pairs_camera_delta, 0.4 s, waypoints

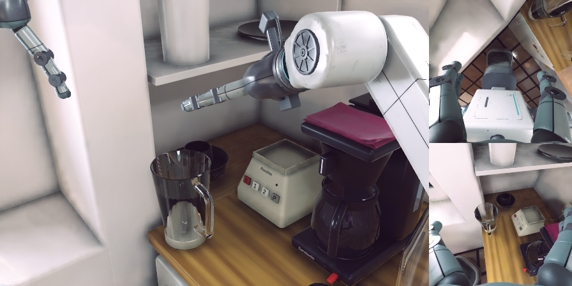R 50 -81 659, -32 7 95, 91 -27 32, 126, tips 0 -101 126, 12 102 129, -12 102 129. L -292 -81 612, 2 89 45, 99 4 -14, 126, tips 0 75 145, 12 -74 147, -12 -74 147. Camera 611, -3 -89 -46

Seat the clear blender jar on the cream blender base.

R: position x=-75 y=+67 z=+120 rotation rx=-17.2 ry=+4.6 rz=-2.4 thumb thumb_x=+0 thumb_y=+0 thumb_z=+0 index index_x=+0 index_y=+0 index_z=+0 middle middle_x=+0 middle_y=+0 middle_z=+0 | L: position x=+0 y=+0 z=+1
